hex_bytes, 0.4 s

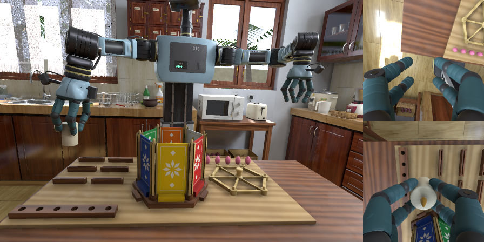R -299 127 482, -21 98 -2, -6 0 100, 15, tips 19 -15 130, 19 16 130, -19 16 130, -19 -16 130. L 469 43 746, 0 100 0, -97 0 -23, 32, tips 19 24 131, 19 -24 131, -19 -24 131, -19 24 131. Base. Camera 347, 1 20 98, 100 -4 0

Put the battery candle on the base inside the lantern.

4C288D5BF800800800FF88008008008008008008008008008008008008008047FF800800800B59800800800800800800800800800800800800800800800
